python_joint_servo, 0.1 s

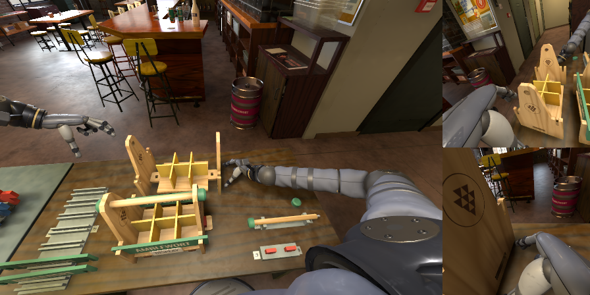R joints 31 59 -69 101 5 -22 121, 530 -213 25, 22 67 -71, 93 -36 -5, 96, tips 15 -12 123, 24 105 125, 7 106 126, -10 41 66, -21 39 59. L joints 89 31 -92 35 142 -84 -61, 650 220 270, -26 -28 -92, -39 91 -17, 96, tips 15 12 123, 24 -105 124, 6 -106 125, -10 -41 66, -22 -39 59. Torso joints 765. Base. Camera 125 -29 658, 65 -26 -72, -37 -93 0
right.servo_j([0.550, 1.033, -1.202, 1.770, 0.096, -0.388, 2.113])
right.gripper.move(0.096)
right.move_thumb(0.015, -0.012, 0.123)
right.move_index(0.024, 0.105, 0.125)
right.move_middle(0.007, 0.106, 0.126)
right.move_ring(-0.010, 0.041, 0.066)
right.move_little(-0.021, 0.039, 0.059)
left.servo_j([1.554, 0.536, -1.613, 0.610, 2.483, -1.464, -1.068])
left.gripper.move(0.096)
left.move_thumb(0.015, 0.012, 0.123)
left.move_index(0.024, -0.105, 0.124)
left.move_middle(0.006, -0.106, 0.125)
left.move_ring(-0.010, -0.041, 0.066)
left.move_little(-0.022, -0.039, 0.059)
torso.move(0.765)
base.move(0.000, 0.000, 0.000)

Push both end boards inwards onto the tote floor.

right.servo_j([0.548, 1.032, -1.201, 1.771, 0.093, -0.390, 2.113])
right.move_thumb(0.015, -0.012, 0.124)
right.move_index(0.024, 0.106, 0.124)
right.move_middle(0.006, 0.106, 0.126)
left.servo_j([1.462, 0.573, -1.505, 0.655, 2.417, -1.372, -0.936])
left.move_thumb(0.015, 0.013, 0.123)
left.move_ring(-0.010, -0.041, 0.065)
left.move_little(-0.021, -0.039, 0.059)
torso.move(0.766)
